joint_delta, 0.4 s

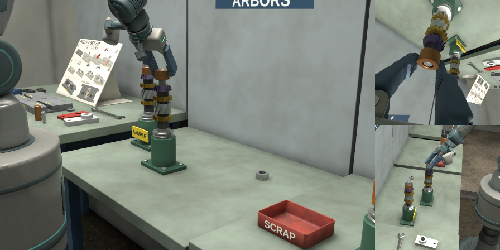R joints -10 7 134 81 19 -105, 501 163 296, 49 41 -77, -65 76 -1, 42. Torso joints 193. Base. Camera -21 -1020 473, 45 85 -26, 88 -47 0

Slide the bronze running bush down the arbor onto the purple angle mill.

R500521511591496404490 B500500500
